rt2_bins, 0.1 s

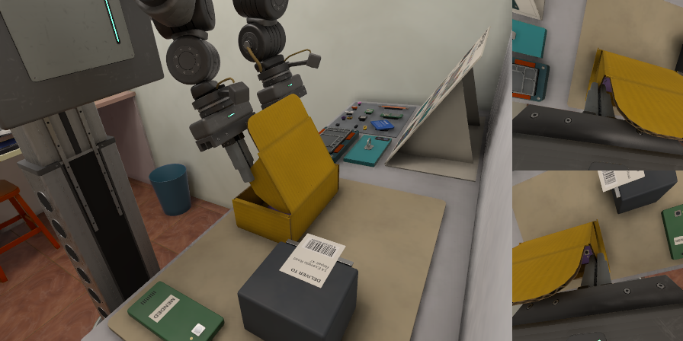R 457 40 134, 39 -1 -92, -7 -100 -2, 2. L 464 220 134, 36 -2 -93, -1 -100 2, 2. Base. Camera 759 -340 404, -53 70 -48, 83 55 -11

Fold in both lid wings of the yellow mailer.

0 128 128 128 128 128 128 213 128 128 128 128 128 128 253 128 128 128
